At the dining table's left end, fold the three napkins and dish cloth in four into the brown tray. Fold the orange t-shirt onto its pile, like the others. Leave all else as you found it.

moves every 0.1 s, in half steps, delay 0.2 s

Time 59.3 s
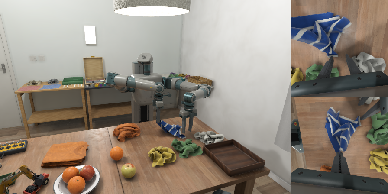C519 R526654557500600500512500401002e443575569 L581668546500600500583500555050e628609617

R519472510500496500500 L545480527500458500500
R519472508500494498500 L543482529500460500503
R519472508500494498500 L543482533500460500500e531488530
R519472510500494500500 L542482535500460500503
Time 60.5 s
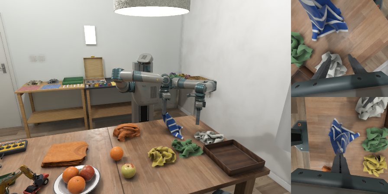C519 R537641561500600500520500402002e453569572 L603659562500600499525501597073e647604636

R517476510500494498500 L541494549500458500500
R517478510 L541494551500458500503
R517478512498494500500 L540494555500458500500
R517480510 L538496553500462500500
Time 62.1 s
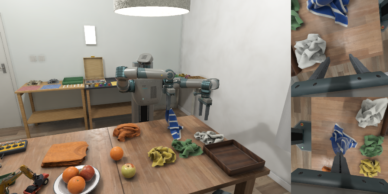C519 R544633564500600500526500403002e459565574 L617657578500600500479500598080e658603652

R498436502e504446500 L498436502e496444496
R498436502e504448500 L498436502e496444496
R498440502e504452500 L498440502e496448496
R496446502e502456498 L498446502e496452496
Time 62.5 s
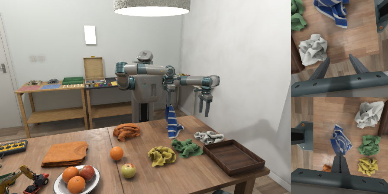C519 R544625564500600500526500403002e459555574 L617648578500600500479500598080e658594652

R496452502e502458496 L498452502e498454496
R496450502e502454496 L498450502e498452496
R498448502e504452498 L498446502e498450496
R498446502e504452498 L498446502e496450496
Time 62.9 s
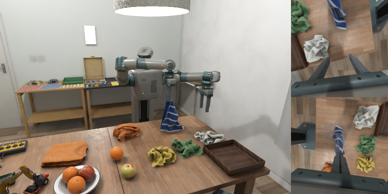C519 R544615564500600500526500403002e458547574 L617639578500600500479500598080e658585652

R498446502e504454498 L498446502e496452496
R498448502e504456498 L498448502e497454494
R498454502e504458496 L496454500e498456496
R498464502e503462494 L496464502e498460496
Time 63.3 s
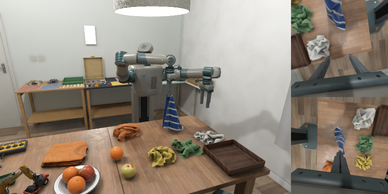C519 R544606564500600500526500403002e459537574 L618630578500600500479500598080e658576652

hold
L498490502
hold
hold
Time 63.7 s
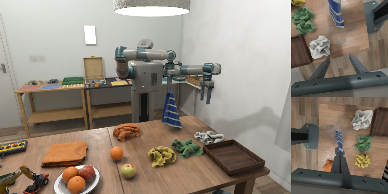C519 R544601564500600500526500403002e459532574 L617625578500600500479500598080e658571652

hold
hold
hold
L498498502
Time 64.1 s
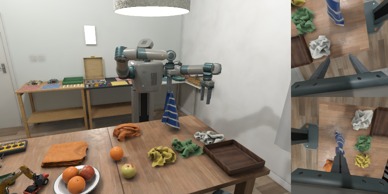C519 R544601564500600500526500403002e459532574 L617624578500600500479500598080e658571652

hold
hold
hold
hold
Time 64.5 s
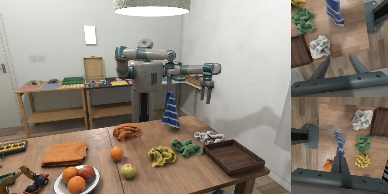C519 R544601564500600500526500403002e459532574 L617624578500600500479500598080e658571652

hold
hold
hold
hold
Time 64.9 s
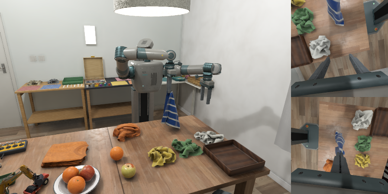C519 R544601564500600500526500403002e459532574 L617624578500600500479500598080e658571652

hold
hold
hold
hold
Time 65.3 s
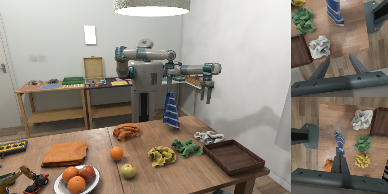C519 R544601564500600500526500403002e459532574 L617624578500600500479500598080e658571652

hold
hold
hold
hold
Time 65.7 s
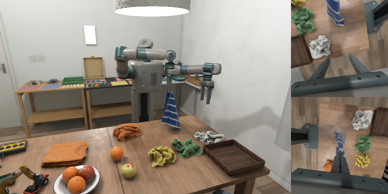C519 R544601564500600500526500403002e459532574 L617624578500600500479500598080e658571652

hold
hold
hold
hold
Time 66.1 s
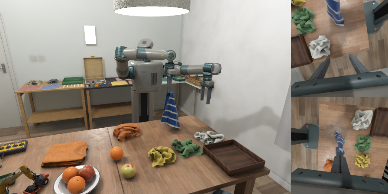C519 R544601564500600500526500403002e459532574 L617624578500600500479500598080e658571652

hold
hold
hold
hold
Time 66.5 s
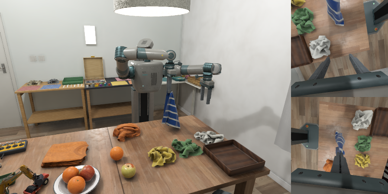C519 R544601564500600500526500403002e459532574 L617624578500600500479500598080e658571652

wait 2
R497476506498492500500 L487494492499506508500
R497456508500484500500 L476492485498512516500
R497442512500480500500 L468490480498518522500
R497442512500478500500 L468490482498520522500
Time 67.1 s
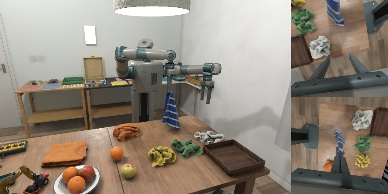C519 R544599564500600499528499404002e459531574 L617624578498600500481500598080e658571651

R497452512500478500500 L468492484498520522500
R499464512500476500500e507488507 L467494486496518522500
R497478512500472500500 L467496490498514520500
R499486512500466500500 L469496492498510516497
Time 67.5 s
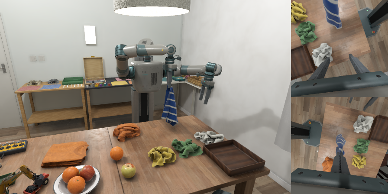C519 R544590566500600500541500409002e459529576 L611623574484599500493499600080e657574650

R497494512500462500500 L468496494501510512500
R497496512500462500500 L468496494501508510500
R497496512500462500500 L468498494501508510500
R497496512500462500500 L470498495501508512497
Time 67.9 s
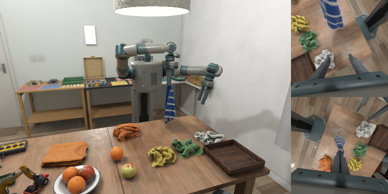C519 R544588568500600500558500419002e459529575 L606623573475597501500499600077e656575648

R499498512500462500500e504508496 L470498495501508512500
R497498512500462500500 L470498497503508512500
R497496512500462500500 L470498495503508510500
R497496512500460500500 L470496495503508510497e486504478
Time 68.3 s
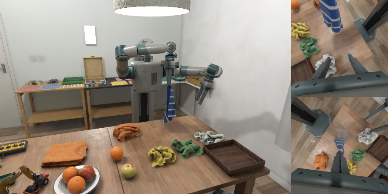C519 R544587569500600500575500434002e459530575 L601623571468595503505499600074e655577646

R497496512500462500500 L470498495501508510500e488504481
R499498512500462500500 L472498497501508512500
R498496514500462500500 L472498497501508512500
R498498514500460500500 L472500497501510512500
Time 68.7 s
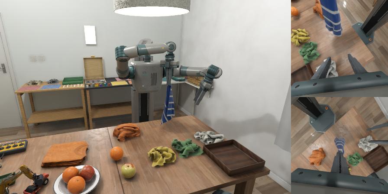C519 R544587571500600500590500457002e459532574 L596623570461592507511497599071e653578643

R497498512500460500500 L472500497501510510500
R497498512500462500500 L472500495501508510496
R497498512500462500500e502506496 L472498497501508510500
R496498514500462500500 L472500497501508512500
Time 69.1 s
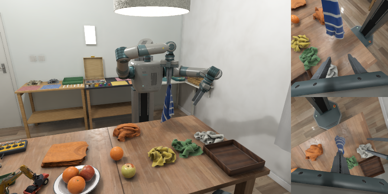C519 R544587573500600500598500479002e460534573 L591623569455589510517498599067e652580641

R496496514500462500500 L474502497501508512500
R497498512500462500500 L474502497503508512497
R497498512500462500500 L472502497503508510500
R497498512500462500500 L474502497503508510500
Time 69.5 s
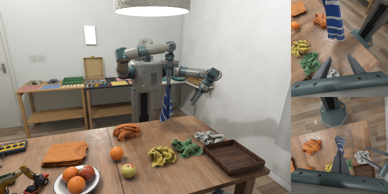C519 R544587575500600500600500503002e460535572 L587624569450585513522498598064e650583638

R497498512500460500500 L474502499501508510500
R496498514500460500500 L474502499501508512497
R496498514500462500500e504510496 L476504497501508512500
R496498514500462500500e502508496 L476506497501508512500
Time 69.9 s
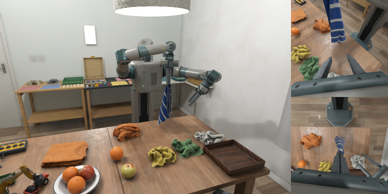C519 R544587577500600500596500526002e461537571 L583624568445582516527499596061e648585636

R497498512500462500500e504508496 L476506499501508510500
R497498512500464500500 L476506499501508510500
R497498510500474500500
hold
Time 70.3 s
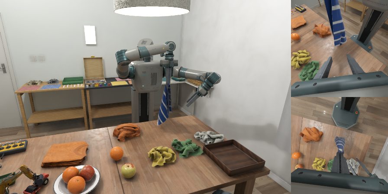C519 R544587579500600500589500545002e461538571 L580625568441578519531500595061e646588634

L496498502
hold
hold
hold
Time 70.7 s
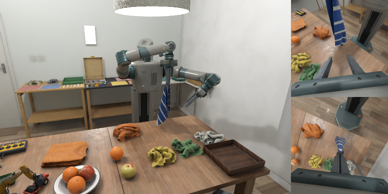C519 R544587579500600500585500553002e462538571 L578626567439577521532500595061e646589633

hold
hold
hold
hold
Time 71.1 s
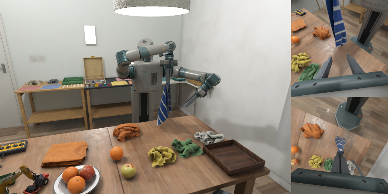C519 R544587579500600500585500553002e462538571 L578626567439577521532500595061e646589633

hold
hold
hold
hold
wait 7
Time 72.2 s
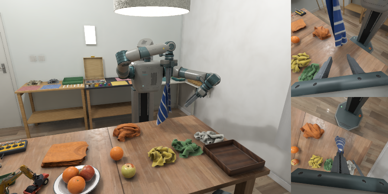C519 R544587579500600500585500553002e462538571 L578626567439577521532500595061e646589633

hold
hold
hold
hold
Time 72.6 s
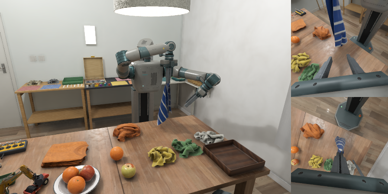C519 R544587579500600500585500553002e462538571 L578626567439577521532500595061e646589633

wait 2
R498498502500490500500 L492504503503504506497
R498498502500482500500 L485508504507508511500
R498498502500476500500e498496502 L479514504508512515497
R496500500500474500500e493484507 L479512504508512515495
R496498502500474500500 L479514506508512515500
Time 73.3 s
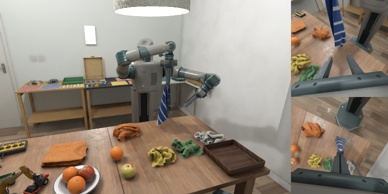C519 R544587579500600500580500560002e462539571 L577627568436573526536499593055e644592631

R498498502500474498500 L479512506508512515500
R498498502500474500500 L479512506508512515500
R496500500500474500500 L481512504508512515496
R498498502500474500500 L481512504508512515500e470520477
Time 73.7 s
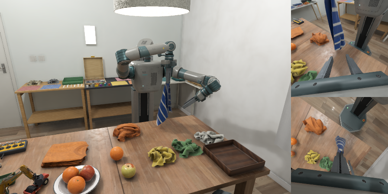C519 R544587579500600500571500570002e461537571 L574630568432566533542498591053e640596628

R498498502500474500500 L481512506508512515500e469520474
R498498504500474500500 L479514506508512515500e467520474
R498498502500474500500 L479514506508512517495
R498498502500474500500 L481512504508512515500
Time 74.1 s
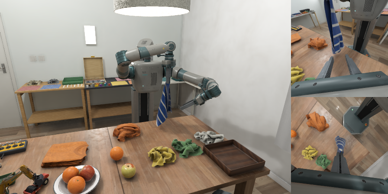C519 R544587579500600500559500581002e462539571 L571632569429557541549498587049e635600624

R498498502500474500500e502504498 L481512506508512515500
R498500502500474500500 L481512506506512515500
R498498502500474500500 L481512506506512515496
R498498502500474500500 L481512504508512515500
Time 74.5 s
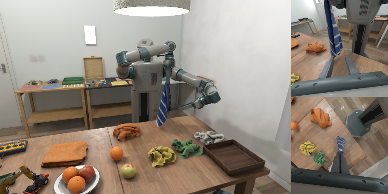C519 R544587579500600500546500589002e462540570 L568635569428548550556498583044e629604620

R498498502500476500500 L483512504508510515500
R498500502500484500500 L487508505
hold
hold
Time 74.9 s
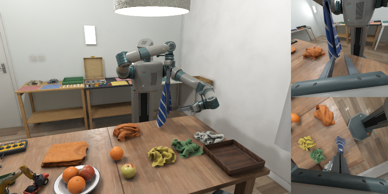C519 R544587579500600500532500595002e462541570 L565637570427538557561500579040e623608617

hold
L498498502500500500500
hold
hold
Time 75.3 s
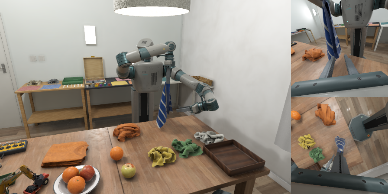C519 R544587579500600500530500595002e462541570 L565638570427537557562500579040e623608616

hold
hold
hold
hold
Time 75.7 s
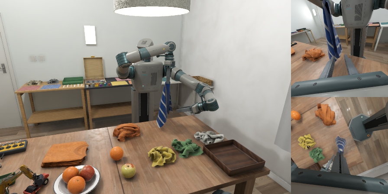C519 R544587579500600500530500595002e462541570 L565638570427537557562500579040e623608616

hold
hold
hold
hold
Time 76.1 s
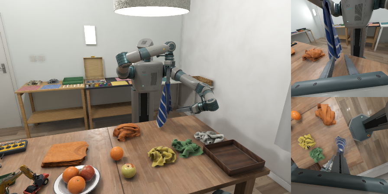C519 R544587579500600500530500595002e462541570 L565638570427537557562500579040e623608616

hold
hold
hold
L486504515500500500497
